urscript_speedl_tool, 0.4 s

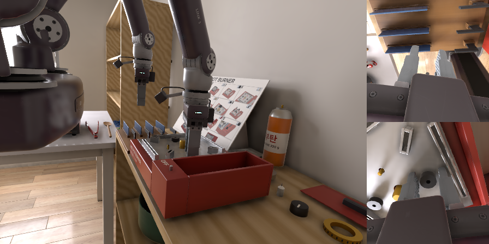R 35 189 524, 0 100 0, 11 0 -99, 34. L -152 111 802, -1 100 0, 16 0 -99, 30. Base. Camera 262, 2 22 98, 100 -7 0

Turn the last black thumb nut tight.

speedl(in_tool([-0.001, 0.000, 0.000, 0.01, 0.01, -2.13]), a=5) # right
rq_move(163) # right
speedl(in_tool([0.000, 0.000, 0.000, 0.00, 0.00, 0.00]), a=5) # left
rq_move(175) # left
set_base([0.000, 0.000, 0.000])
